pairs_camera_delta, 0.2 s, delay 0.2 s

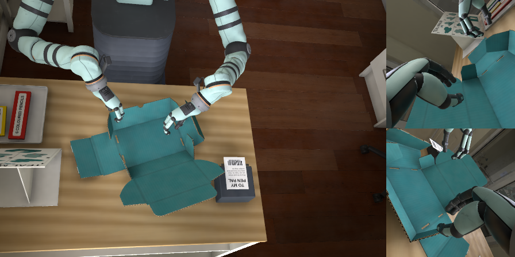R -256 -51 1190, -11 50 86, 70 65 -29, 29, tips 13 19 104, 18 60 105, 3 61 105. L -65 -1 1169, -34 64 69, 75 -25 61, 25, tips 13 -22 104, 18 -58 105, 4 -60 105. Base. Camera 1221, 19 -41 -89

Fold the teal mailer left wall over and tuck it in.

R: position x=-8 y=+8 z=+1 rotation rx=+0.9 ry=-5.8 rz=-15.8 grip=+1 thumb thumb_x=+0 thumb_y=-1 thumb_z=+0 index index_x=+0 index_y=+1 index_z=+0 middle middle_x=+0 middle_y=-1 middle_z=-1 | L: position x=-45 y=+31 z=-17 rotation rx=+1.2 ry=+8.2 rz=-6.4 grip=+6 thumb thumb_x=+0 thumb_y=+4 thumb_z=+1 index index_x=+0 index_y=-3 index_z=+0 middle middle_x=+0 middle_y=-1 middle_z=+1 | base forward=+0 left=+0 turn_left=+0.0
